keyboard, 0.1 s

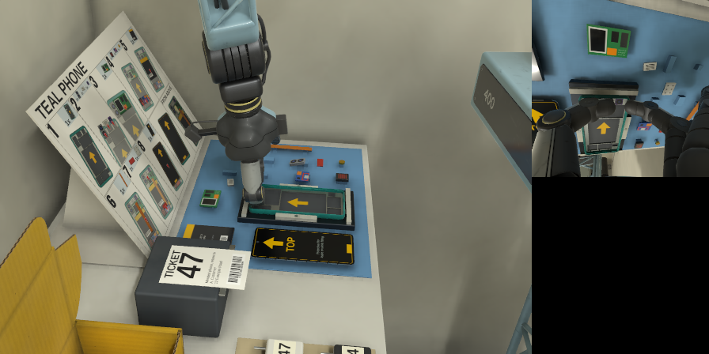R -4 593 858, 14 98 15, 2 -15 99, 12, tips 0 -19 158, 30 124 157, 0 16 161, -30 124 157. Camera 618, 1 55 83, 100 -2 0

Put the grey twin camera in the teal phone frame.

> d1 r6 q1 z2 middle 0 2 0
